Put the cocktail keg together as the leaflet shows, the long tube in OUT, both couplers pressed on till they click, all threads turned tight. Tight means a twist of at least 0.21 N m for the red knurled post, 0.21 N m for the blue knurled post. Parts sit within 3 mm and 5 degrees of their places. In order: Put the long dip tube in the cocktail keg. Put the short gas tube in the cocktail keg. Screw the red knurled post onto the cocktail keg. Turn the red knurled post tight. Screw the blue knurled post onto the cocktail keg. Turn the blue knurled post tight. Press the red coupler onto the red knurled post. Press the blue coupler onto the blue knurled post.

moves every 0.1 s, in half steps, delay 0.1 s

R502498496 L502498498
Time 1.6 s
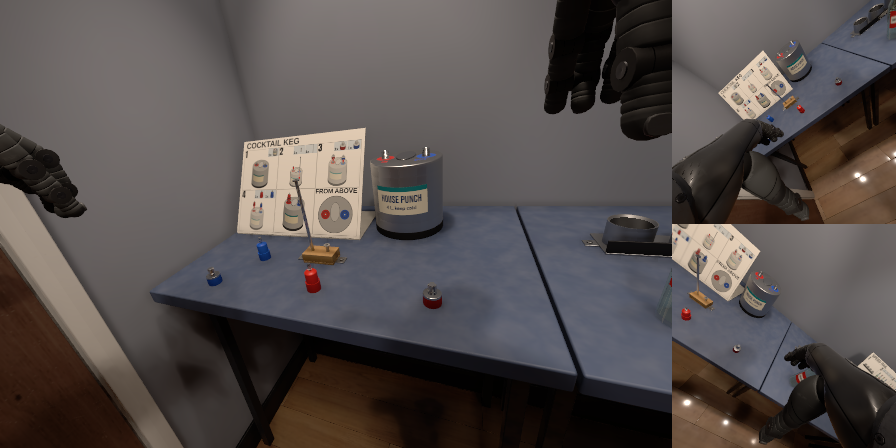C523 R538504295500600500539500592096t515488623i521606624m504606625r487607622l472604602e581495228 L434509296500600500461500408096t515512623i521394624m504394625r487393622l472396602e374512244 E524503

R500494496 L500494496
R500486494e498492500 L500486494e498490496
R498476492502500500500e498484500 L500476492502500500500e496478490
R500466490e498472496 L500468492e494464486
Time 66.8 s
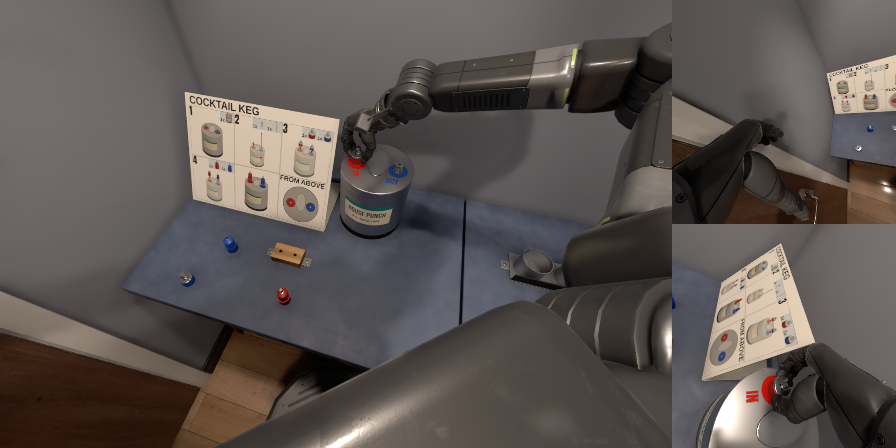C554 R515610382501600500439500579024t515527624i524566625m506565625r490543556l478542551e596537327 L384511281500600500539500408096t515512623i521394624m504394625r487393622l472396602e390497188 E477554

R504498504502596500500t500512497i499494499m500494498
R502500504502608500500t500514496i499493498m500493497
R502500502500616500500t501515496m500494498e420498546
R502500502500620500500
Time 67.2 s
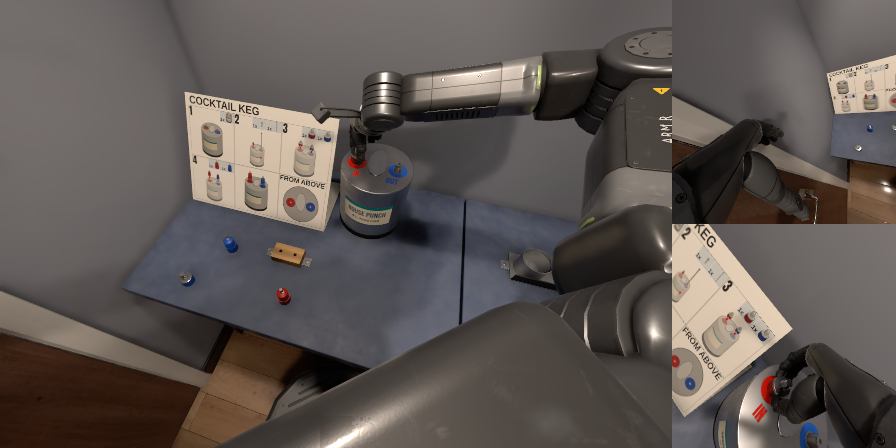C554 R515610382500600500504500600023t514527624i524565625m506564625r490543556l478542551e589542332 L385511281500600500539500408096t515512623i521394624m504394625r487393622l472396602e390497189 E477554

R502500502500622498500e398500543
R504500500500622498500
R504500500500622498500e399516529
R504502498498622498500e403494519
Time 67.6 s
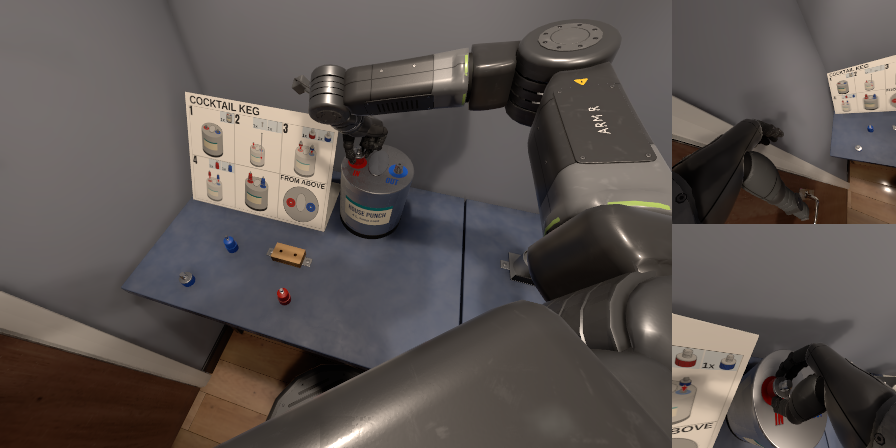C554 R515610382500600501579500561023t514526624i524565625m506564625r490543556l478542551e570543340 L385511281500600500539500408096t515512623i521394624m504394625r487393622l472396602e390497188 E477554

R504500498498620500500e404478512
R504500498500606500500t503516496i499495499e422480506
R504500498500586500500e440490503
R504498498500552500500
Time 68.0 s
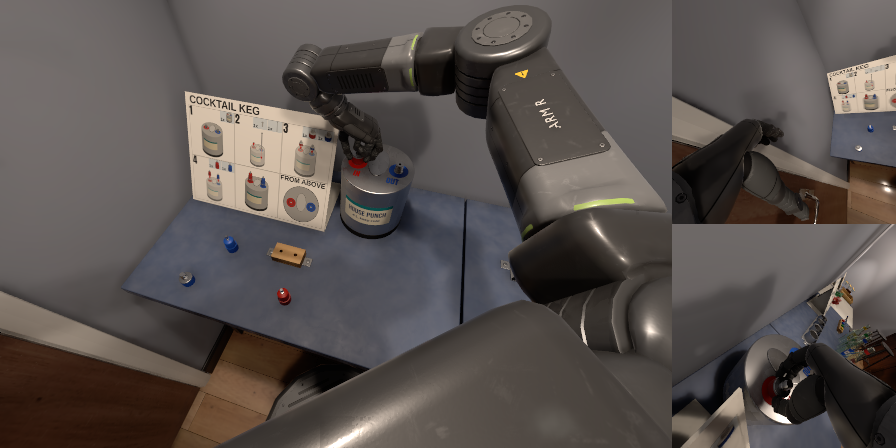C554 R515610382501600500599499487023t513527624i524565625m506564625r490543556l478542551e551541342 L385511281500600499539500408096t515512623i521394624m504394625r487393622l472396602e391497188 E477554

R504498498500522502500
hold
Rt504516496
R504500498498500500500t504514496m499495498
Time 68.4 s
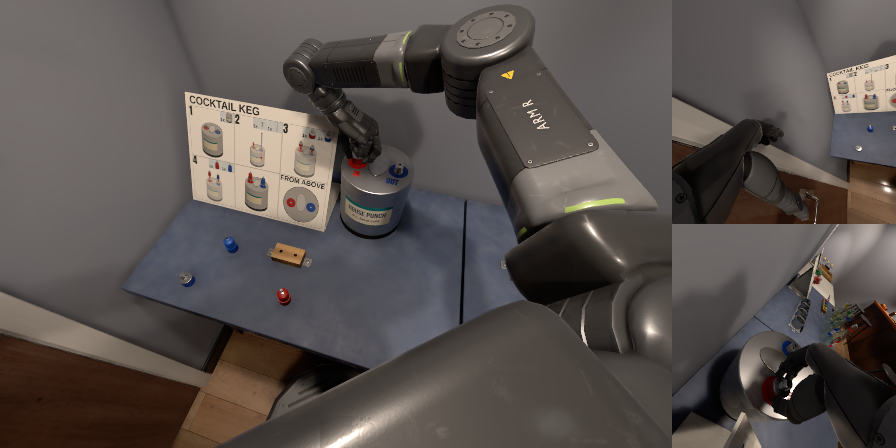C554 R515610382501600501596500471023t514526624i524565625m506564625r490543556l478542551e547541342 L385511281500600499539500408096t515512623i521394624m504394625r487393622l472396602e390497188 E477554

Rt501506499i499498500m500498500
R504500500498498502500t499500500i500501500m500501500
R504500500500496502500t499499500i500501500
R504500498500494502500t500499500i500502500m500502500
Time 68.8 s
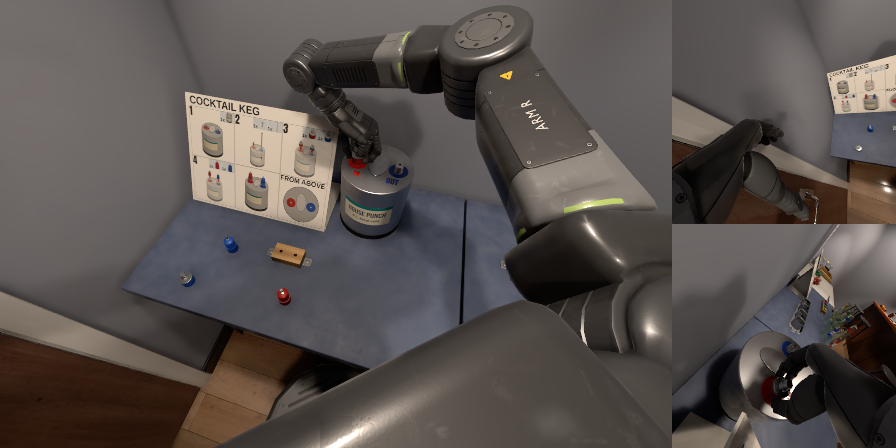C554 R515610382501600500596499472026t514525625i524566625m506565625r490543556l478542551e547541342 L385511281500600499539500408096t515512623i521394624m504394625r487393622l472396602e390497188 E477554

R502500500500474500500t500498500i500503500m500503500
R502498502500446500500t500496500i500505500m500505500r500500501
R502498502500416500500t500495500i500505500m500507500r500497503l500500503e538468494
R502496500498394500500t501497500m500505500r500498506l500499504
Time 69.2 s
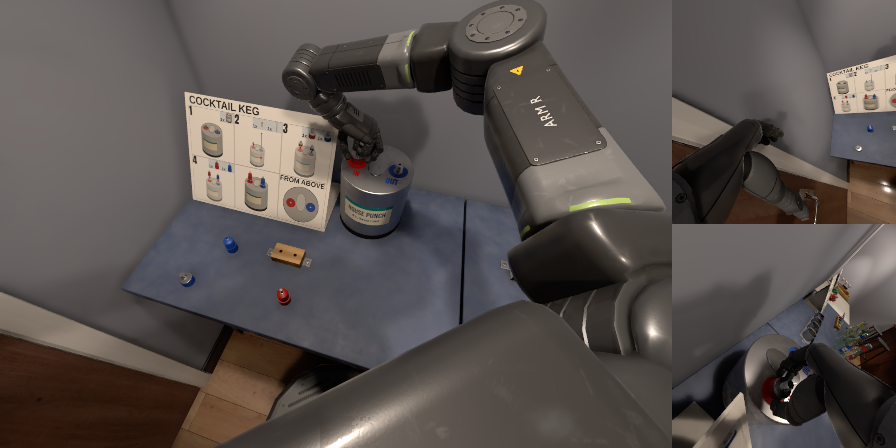C554 R515610382501600500600499499033t514522625i524570625m506569625r490542556l478542551e549539341 L384511281500600499539499408096t515512623i521394624m504394625r487393622l472396602e390497188 E477554

R502496500498384500500t501499500r500499504l501498506
R502496500500382500500t501501500r500500503e583468480
R502498500500382500500r500500502l500500502
R502498500498380500500r500500502l500500502e607502469
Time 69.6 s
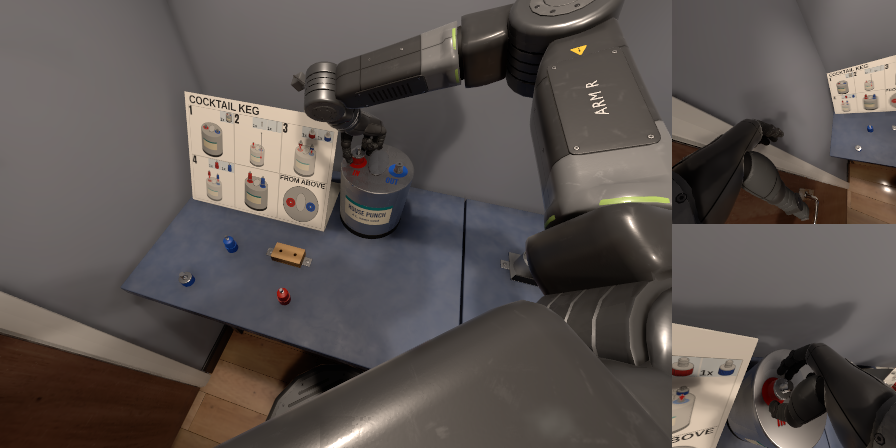C554 R515610383501600500568499573038t515520625i524573625m506573625r490540562l478540557e563532340 L385511281500600499539500408096t515512623i521394624m504394625r487393622l472396602e390497188 E477554

R502500500498382500500i499501500r500500502
R502500500500382502500r500500502
R502498500500392502500r500500502e586512458
R502498500500406502500r500500502l501499501
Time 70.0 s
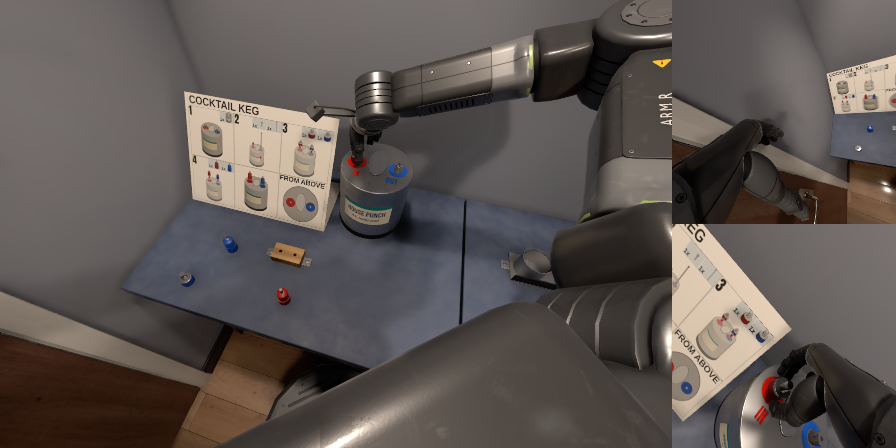C554 R514610383502600500490500600038t515520625i523573625m506573625r490540564l478540559e584534333 L384511281500600500539500408096t515512623i521394624m504394625r487393622l472396602e390497188 E477554

R502498500500416502500
R502498502500426502500e527498481
R502498504498434502500
R500498504498440500500e508516498
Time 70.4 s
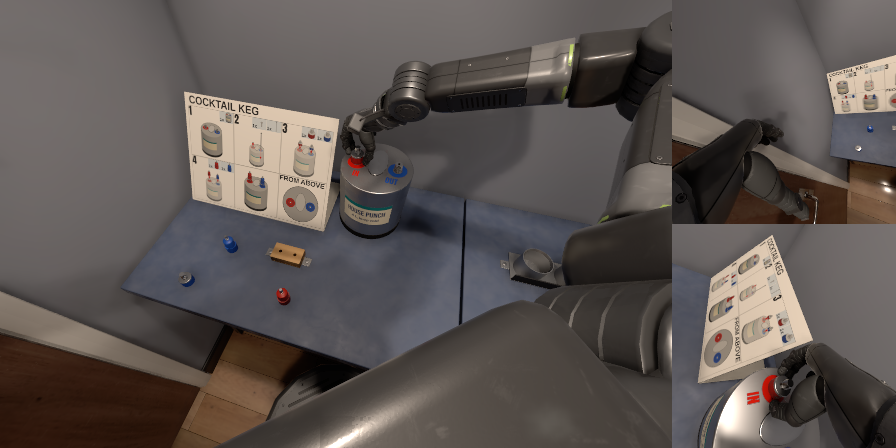C554 R515610382501600501436500577038t515520625i523573625m506573625r490540566l479539560e594534328 L384511281500600500539500408096t515512623i521394624m504394625r487393622l472396602e390497188 E477554

R500498502500440500500e514540497
R502498502500436502500e510558502
R502500500500432502500e502564506
R502500500500432500500e488562511 Le500502502
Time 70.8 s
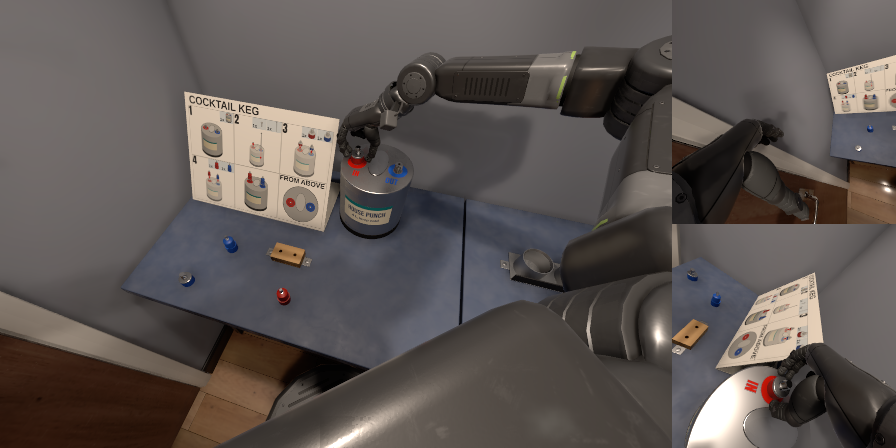C554 R515610383501600501409500542038t515520625i523573625m506573625r490540566l479539560e596541328 L384511281500600500539500408096t515512623i521394624m504394625r487393622l472396602e390497188 E477554

R500500500500422500500e469566521
R500498500500402500500
R500500500500388500500
R498498500500382500500
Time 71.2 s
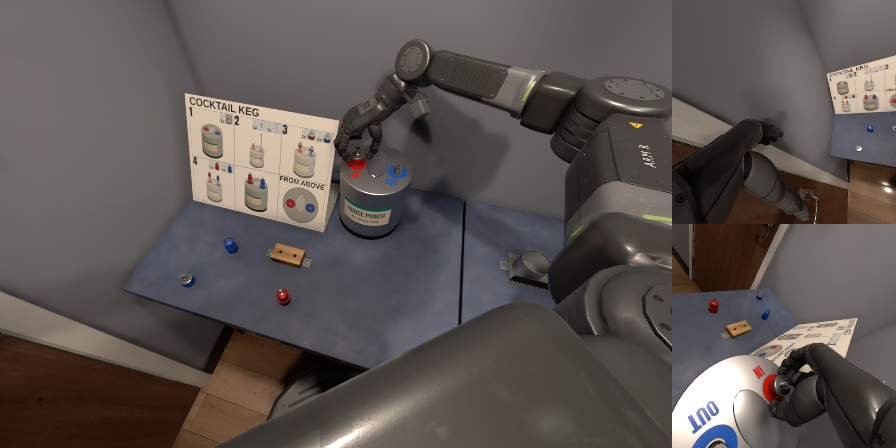C554 R515611383500600501402500481038t515520625i523573625m506573625r490540566l479539560e590554332 L384512281500600500539500408096t515512623i521394624m504394625r487393622l472396602e389498188 E477554

R496498500500380500500e376500550
R496498500500378498500
R500494500502380498500
R500494500502380498500e369484518
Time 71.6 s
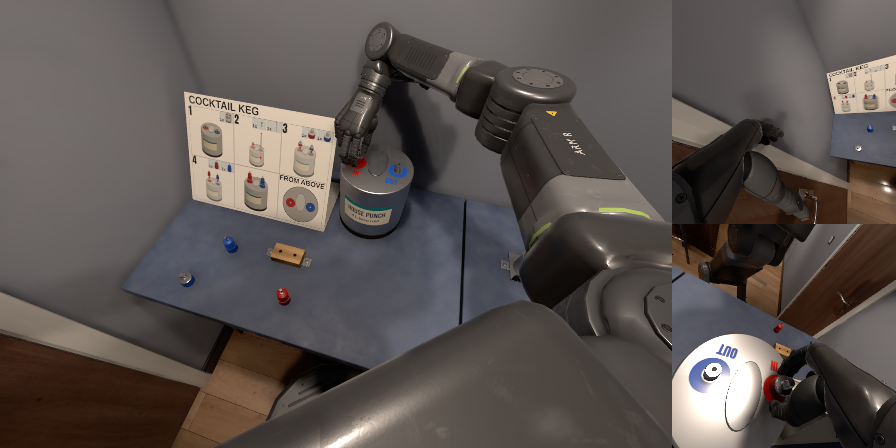C554 R515611382499600500450499413038t515520625i523573625m506573625r490540566l479539560e566555340 L385511281500600499539500408096t515512623i521394624m504394625r487393622l472396602e390497188 E477554

R500494500502388496500e384474511
R502492500502406496500e420466504
R504494502502432496500e452470498
R506496502502466496500
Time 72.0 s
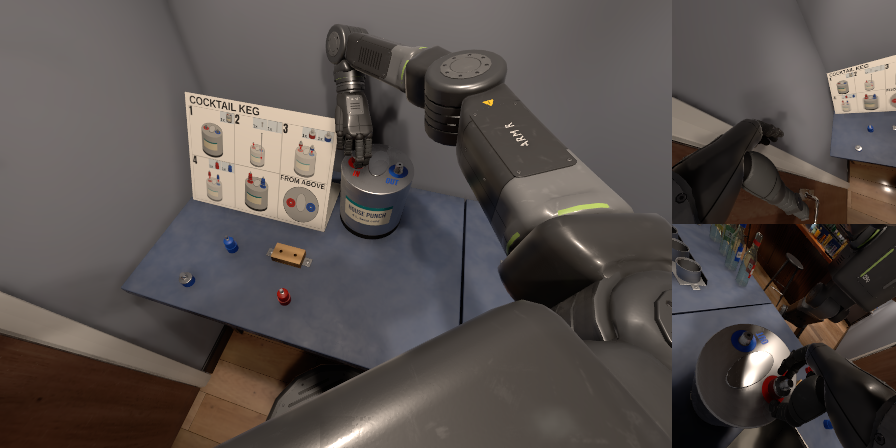C554 R515611382499600499521500402038t515520625i523573625m506573625r490540566l479539560e544552342 L385511281500600499539499408096t515512623i521394624m504394625r487393622l472396602e390498188 E477554

hold
R504496500
hold
hold
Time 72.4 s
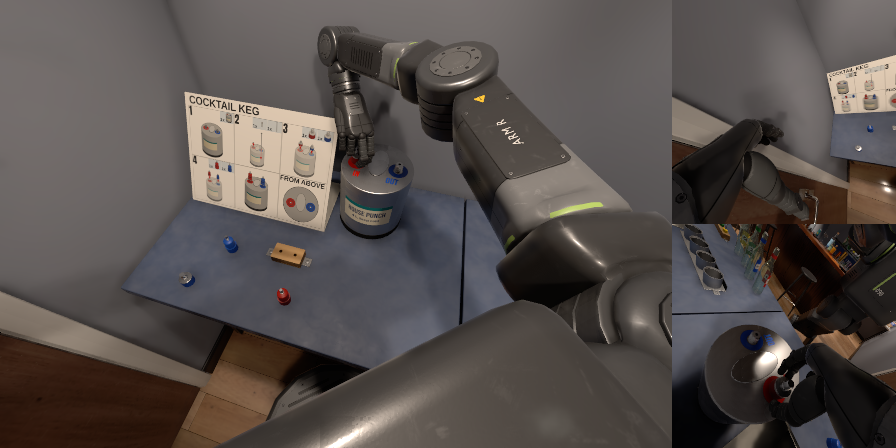C554 R515610383500600500529500404038t515520625i523573625m506573625r490540566l479539560e541550342 L385511281500600499539500408096t515512623i521394624m504394625r487393622l472396602e390497188 E477554

Rt500503500i500498500m500498500
Rt500506500i500495500m500495500
Rm500495500
Rt500505500i500495500m500495500
Rt500505500i500495500m500495500
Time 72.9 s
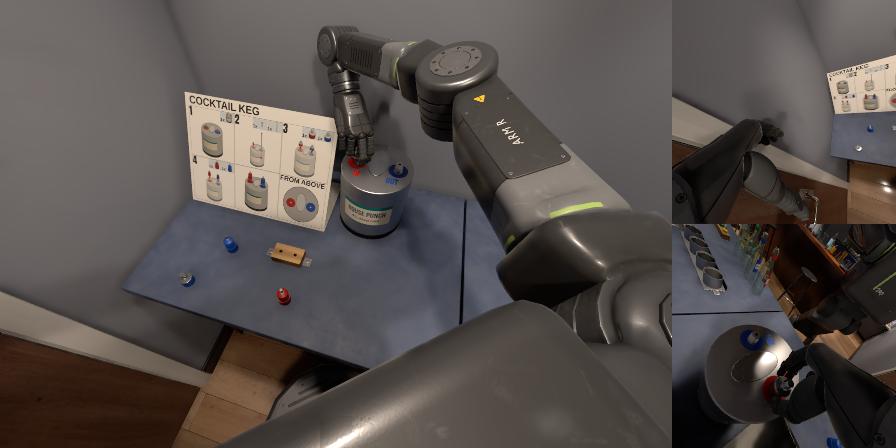C554 R515610383500600500529500404028t515526625i523569625m506569625r490540566l479539560e541550342 L385511281500600499539500408096t515512623i521394624m504394625r487393622l472396602e390497188 E477554

Rt500502500i500495500m500500499
Rt500503499i500499500m500498499
Rt501509497i500497499m500495498r500500498l500500498
Rt501515496i499494498m500492498r500500497
Rl501500497
R502498500500502502500i499493498r500500497
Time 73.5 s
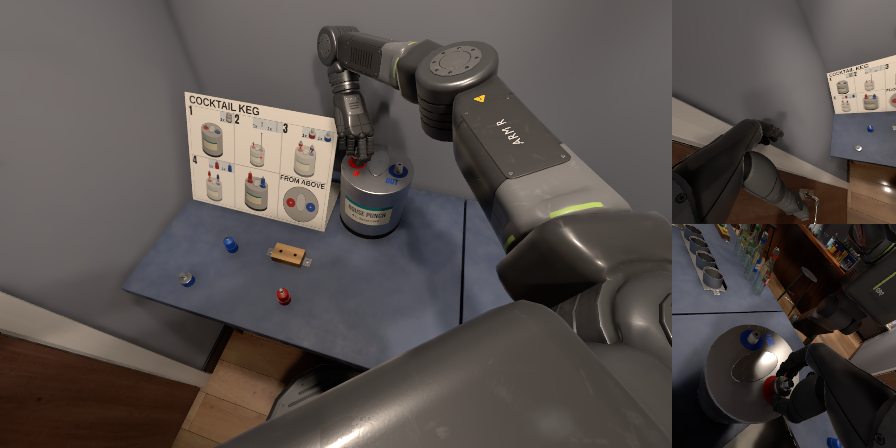C554 R515610383500600500529500404024t515528624i524566625m506567625r490540564l479539558e541550342 L385511281500600499539500408096t515512623i521394624m504394625r487393622l472396602e390497188 E477554

R502498500500522502500r500500497l501501497
R502498498500550500500t501514496m500492497
R504500498500576500500r500500497l500500498
R504500498500594502500l500500498e582496500
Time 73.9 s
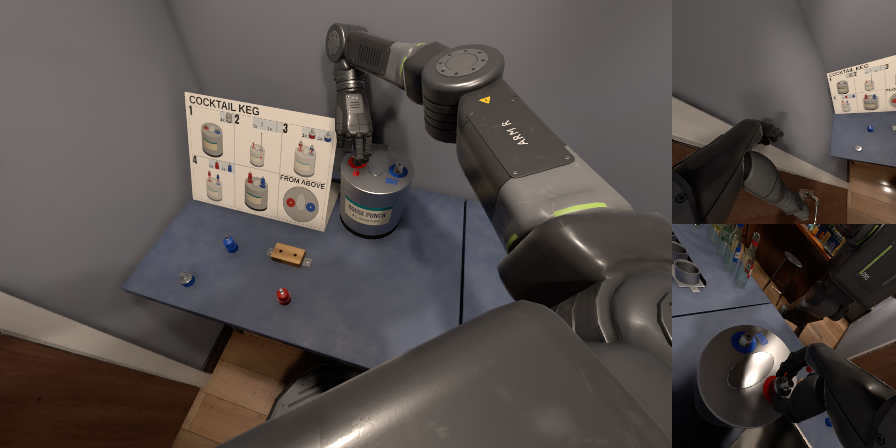C554 R515610383500600500506500400024t515528624i524566625m506567625r490540561l479540555e543550342 L384511281500600499539500408096t515512623i521394624m504394625r487393622l472396602e390497188 E477554

R504498500500604502500t502515496i499493498r500501497l500500498
R504498500500606502500l500501498
R502498500500608502500e625488472
R502498500500606502500
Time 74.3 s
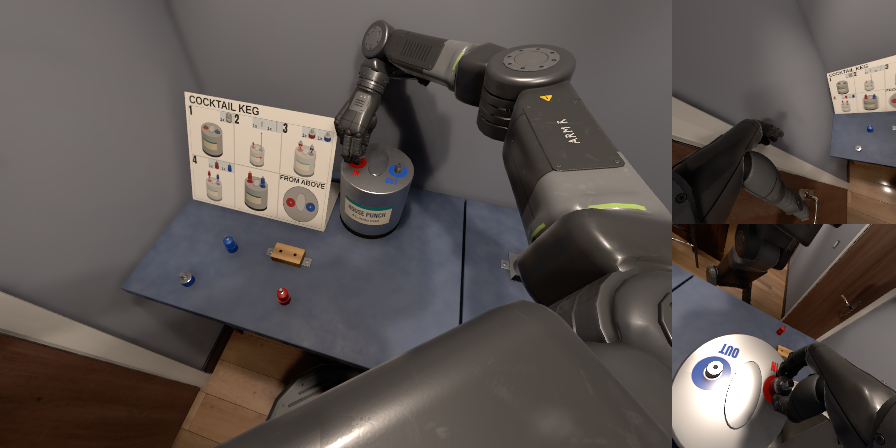C554 R515610383500600500438500422023t515529624i524566625m507567625r490541558l479540552e563550341 L385511281500600500539500408096t515512623i521394624m504394625r487393622l472396602e390497188 E477554

R502500500502608502500m499491497r500501499l500501499
R502500500502606502500e602482451 Le502500500
R502498500502600502500
R502498500502594502500m500492498r500501499l500501499
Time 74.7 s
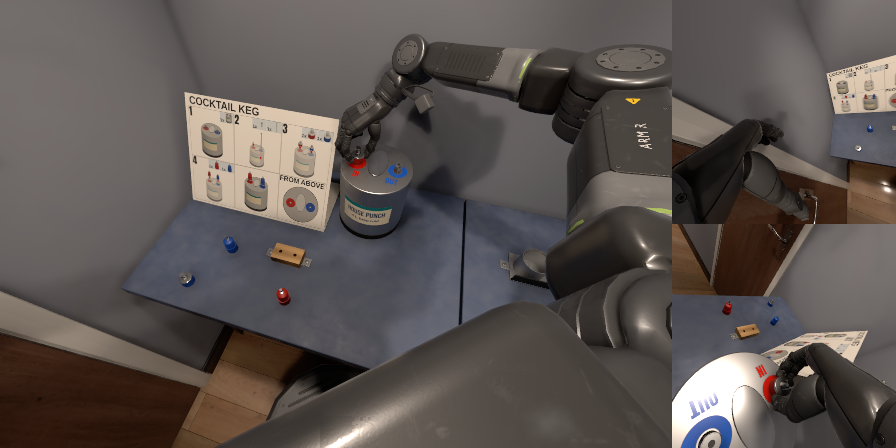C554 R515610383500600500401500487023t515529624i524567625m506567625r490542557l478541551e586546334 L385511281500600499539500408096t515512623i521394624m504394625r487393622l472396602e389497188 E477554

R500500500502584502500e541464470
R500500500500572502500
R500498502500552502500
R500498502500526502500
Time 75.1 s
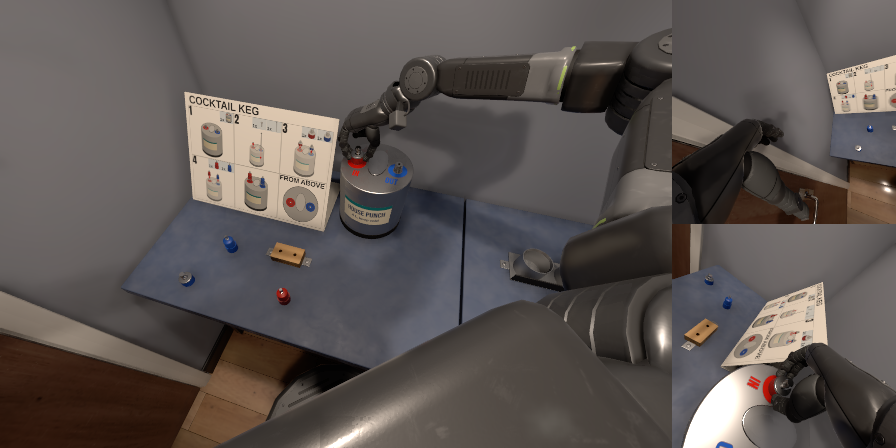C554 R515610382499600501409499542023t515529624i524566625m506567626r490542556l478542551e595539328 L385511281500600500539500408096t515512623i521394624m504394625r487393622l472396602e390497188 E477554

hold
R500498502500502500500
hold
hold
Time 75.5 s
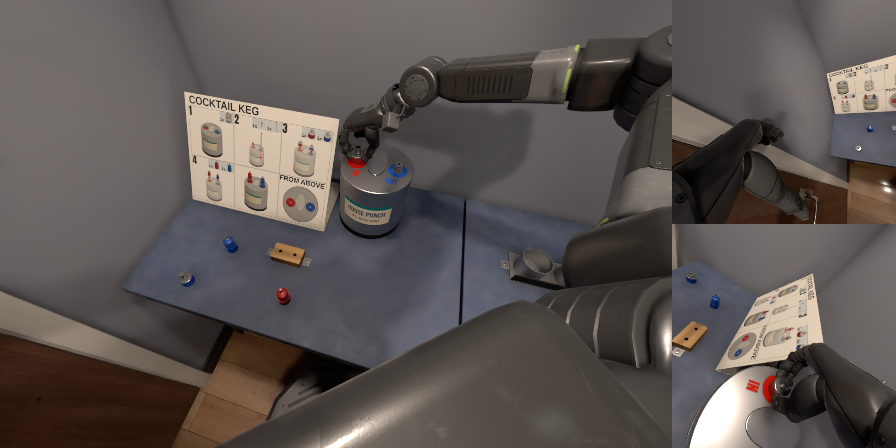C554 R515610382499600501412499548023t516529624i524566625m506567626r490542556l478542551e596538327 L384511281500600500539500408096t515512623i521394624m504394625r487393622l472396602e390497188 E477554

hold
R500498502500498500500t501508498i499496499m500496499
R500498502500496498500t501500500i500500501m500499500
Rt500499500i500501500m500501500
R500500500500492500500t500499500i500502500m500502500
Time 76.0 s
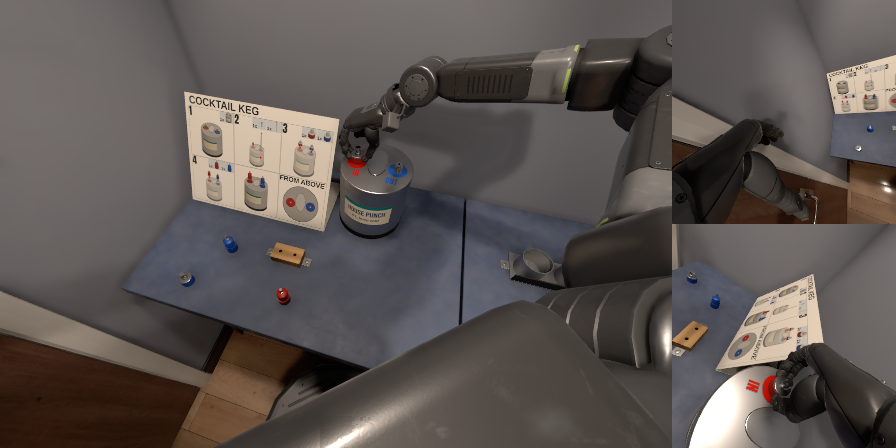C554 R515610382499600501412499547025t516528624i524567626m506567626r490542556l478542551e595538328 L384511281500600500539500408096t515512623i521394624m504394625r487393622l472396602e390497188 E477554

R500500500500472500500t499499500m500503500
R502498500500450500500t499498500i500503500m500503500
R500498500500426500500t499494500i500505500m500505500r500500503l500498503
R500500500500412500500r500499504l500499503
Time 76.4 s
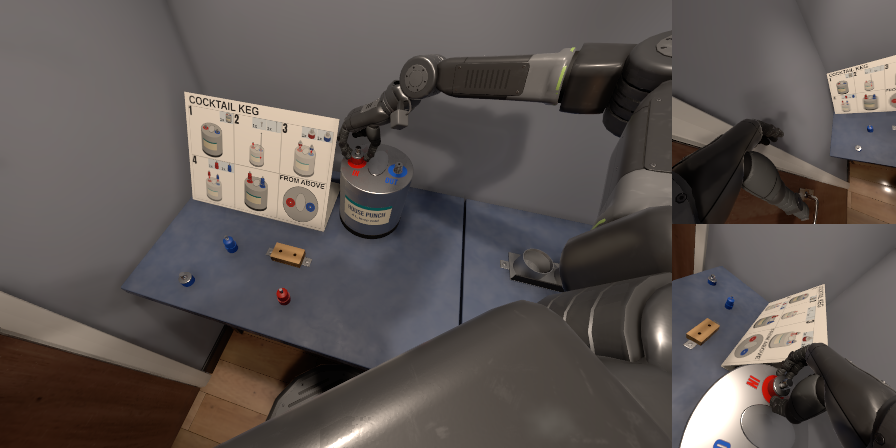C554 R515610383500600501405499530030t516525625i524570626m506570626r490542556l478542551e595541329 L384511281500600500539500408096t515512623i521394624m504394625r487393622l472396602e390497188 E477554

R498500500500402500500r500498507l501498506
R498498500500398500500i499500500l501500504
R498498498500394498500r500500504l500500503
R500498498500394498500r500500502l500500502e388508541
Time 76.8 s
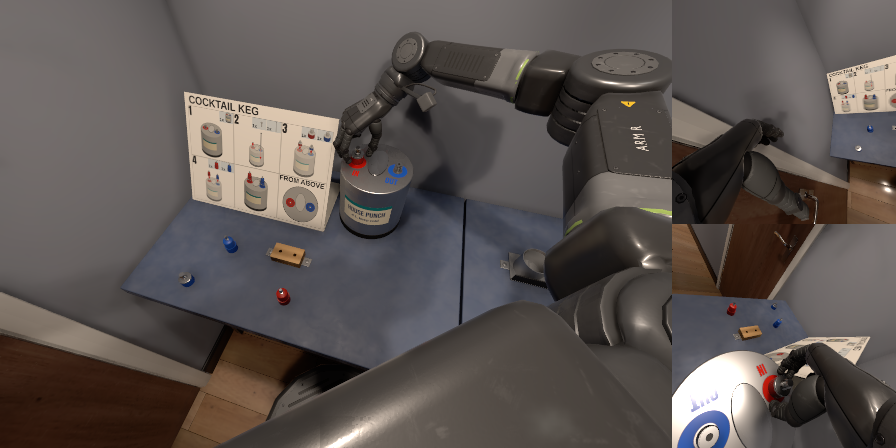C554 R515610383499600500407499464039t515520625i524574626m506574626r490540563l478540556e583549335 L384511281500600500539500408096t515512623i521394624m504394625r487393622l472396602e390497188 E477554

R500498498500394498500r500500502
R500498500502394498500e375498528
R500500500502394498500r500500501l500500501
R502496500502396498500
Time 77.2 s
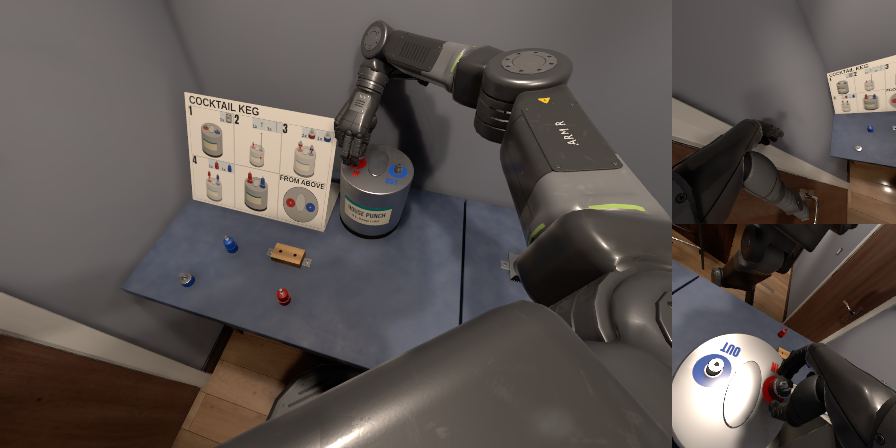C554 R515611382498600500457499410039t515520625i523573626m506574626r490540565l478540558e559551341 L384511281500600499539500408096t515512623i521394624m504394625r487393622l472396602e390497188 E477554

R502496498502410496500l500499501
R504496500502426496500l501499501
R504496502502454496500
R504498500
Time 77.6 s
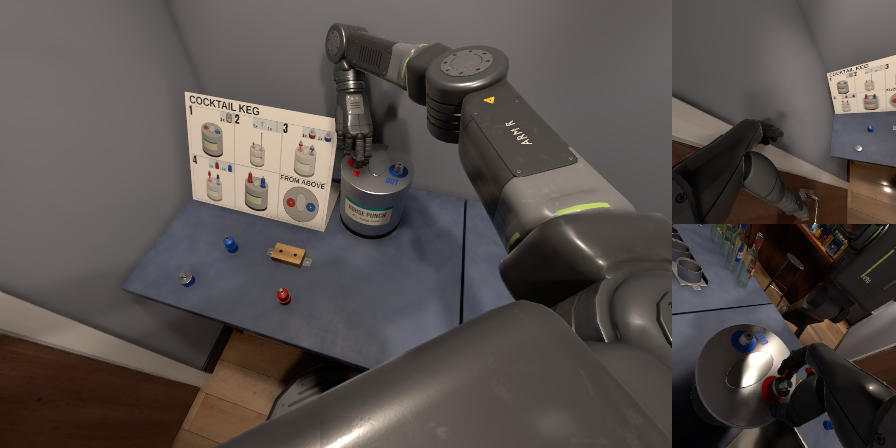C554 R515610382499600499521500402039t515520625i523573626m506574626r490540566l478539559e544551342 L385511281500600499539500408096t515512623i521394624m504394625r487393622l472396602e390497188 E477554

R504500500502496498500
hold
R504498500t500502500i500498500m500497500
Rt500505500i500495500m500494500
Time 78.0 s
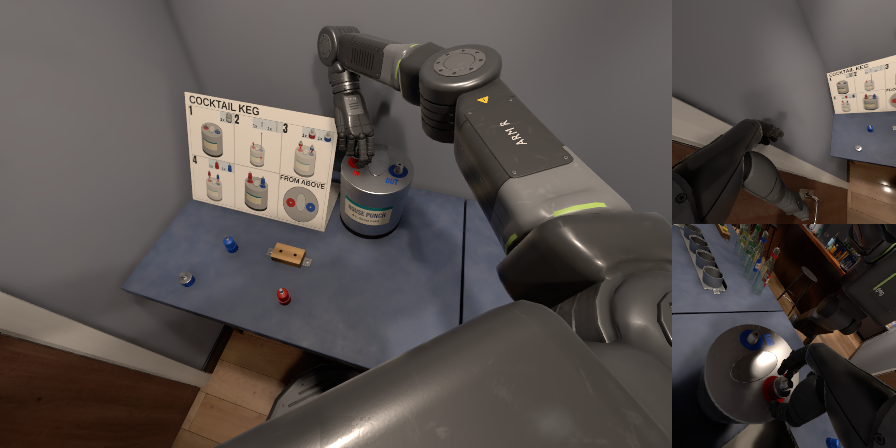C554 R515610382500600500529500404039t515520625i523573626m506574626r490540566l479539560e542550342 L385511281500600499539500408096t515512623i521394624m504394625r487393622l472396602e390497188 E477554

Rt500505500i500495500m500494500
Rt500505500i500494500m500494499
Rt500505500i500494500m500494499
Rt500505500i500499500m500499500
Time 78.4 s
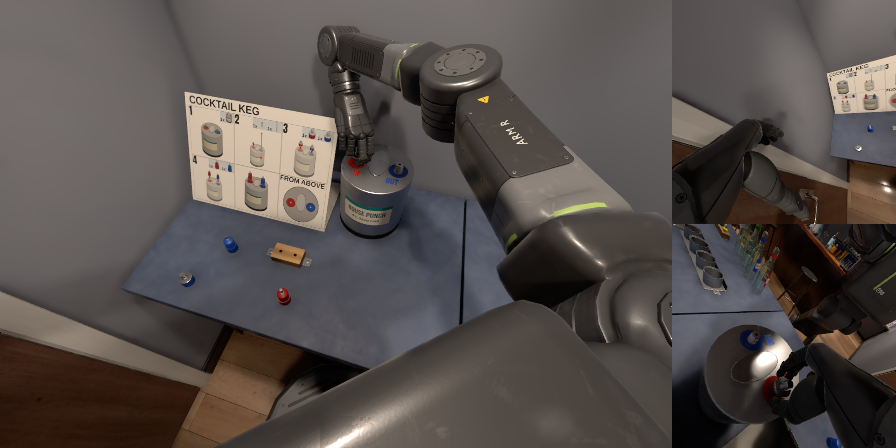C554 R515610383500600500529500404028t515525625i523568626m506568626r490540566l479539560e542550342 L385511281500600499539500408096t515512623i521394624m504394625r487393622l472396602e390497188 E477554

Rt500505499i500497499m500497499l500500499
Rt501511497i499495498m500495498r500500498l500500498
R502498498500502500500t501516495i499492497m500492496r500500497l500500497
R502498498500520500500m500492497l501500497e506496500
R502498498500546500500t502516496i499491498m500491497r500500497
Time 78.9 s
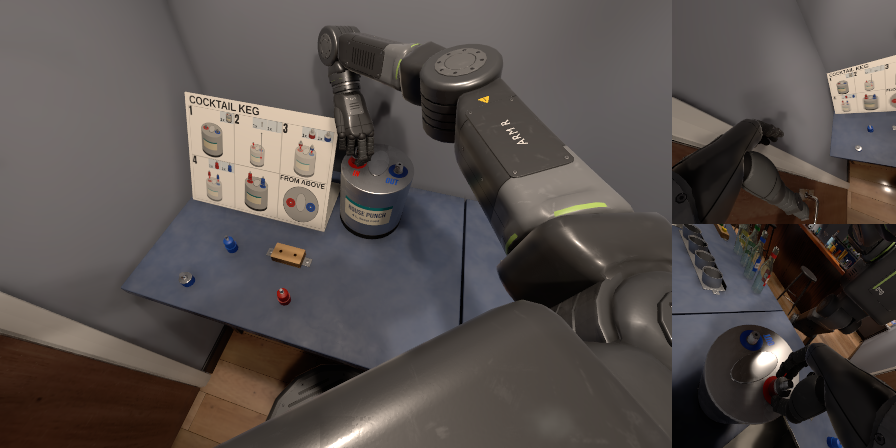C554 R515610382500600500527500404024t515527624i524566625m506566625r491540563l479539557e543550342 L385511281500600499539500408096t515512623i521394624m504394625r487393622l472396602e390497188 E477554

R502498500500572502500r500500497l501501498
R502498500500594502500l500500498e574502499
R504500500500604502500r499500497l500500498
R504500500500606502500e617492485
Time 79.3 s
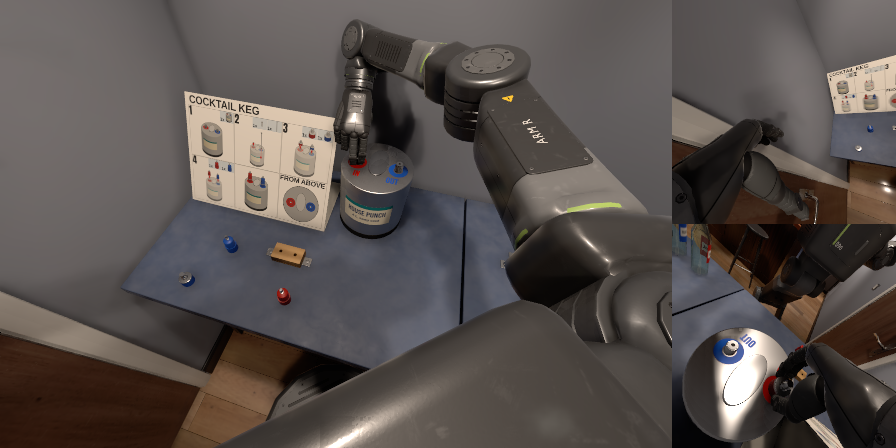C554 R515610383500600500473500404024t515528624i524566625m507566625r491540560l479539555e551550342 L385511281500600500539500408096t515512623i521394624m504394625r487393622l472396602e390497188 E477554

R502500500502606502500r500501497l500501498
R502500502502608500500
R502500502502608502500e612484459
R504500502502606502500r499501499l500501499
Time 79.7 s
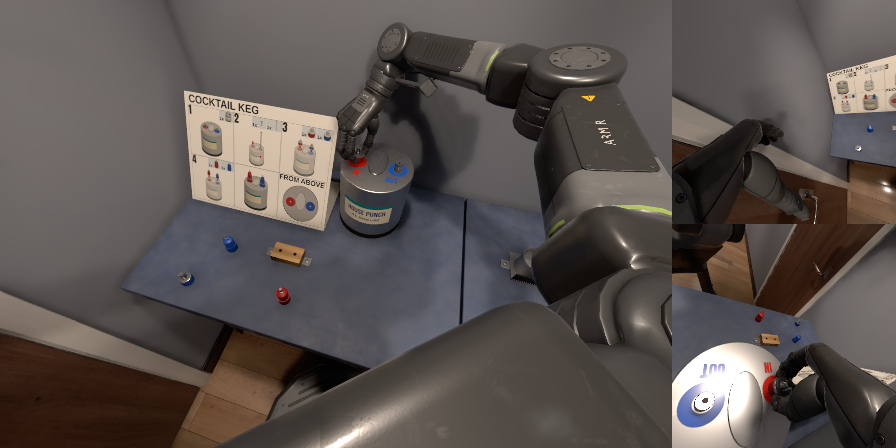C554 R515610383501600500414501449024t516528624i524566625m507566625r490541557l479540552e575548339 L385510281500600500539500408096t515512623i521394624m504394625r487393622l472396602e390497188 E477554

R504500502502602502500
R502502502502594502500e562474461
R502500502502586502500r500501499l500501499
R504500502502574502500
